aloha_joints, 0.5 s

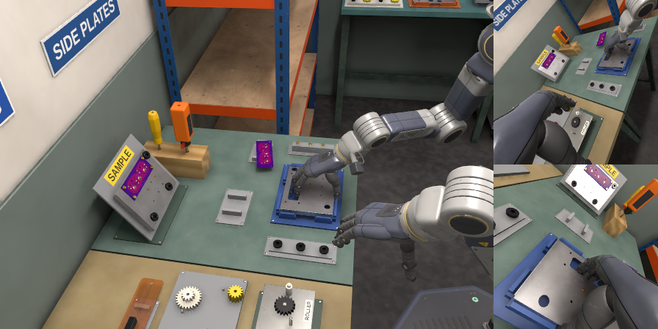R joints 50 21 -73 101 -4 -77 43, 500 -178 20, 3 1 -100, 96 -27 2, 86, tips 15 -3 124, 21 98 125, 4 97 125, -13 98 121, -28 93 108. L joints 33 51 -19 99 57 -115 -28, 480 221 252, 0 0 -100, -62 78 0, 96, tips 15 12 123, 21 -106 124, 4 -106 125, -13 -107 122, -28 -104 102. Torso joints 586. Base. Camera 702 708 864, -2 -78 -63, -100 7 -6
[0.568, 0.891, -0.337, 1.727, 0.998, -2.015, -0.497, 1.00, 0.015, 0.012, 0.123, 0.021, -0.106, 0.124, 0.004, -0.106, 0.125, -0.013, -0.107, 0.122, -0.028, -0.104, 0.102, 0.876, 0.371, -1.271, 1.754, -0.070, -1.339, 0.746, 0.89, 0.015, -0.003, 0.124, 0.021, 0.098, 0.125, 0.004, 0.097, 0.125, -0.013, 0.098, 0.121, -0.028, 0.093, 0.108, 0.586, 0.000, 0.000, 0.000]

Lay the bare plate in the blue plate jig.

[0.568, 0.890, -0.337, 1.727, 0.998, -2.015, -0.497, 1.00, 0.015, 0.012, 0.123, 0.021, -0.106, 0.124, 0.004, -0.106, 0.125, -0.013, -0.107, 0.122, -0.028, -0.104, 0.102, 0.878, 0.370, -1.271, 1.755, -0.071, -1.339, 0.745, 1.00, 0.015, -0.013, 0.123, 0.021, 0.106, 0.124, 0.004, 0.107, 0.125, -0.013, 0.107, 0.121, -0.028, 0.103, 0.103, 0.586, 0.000, 0.000, 0.000]
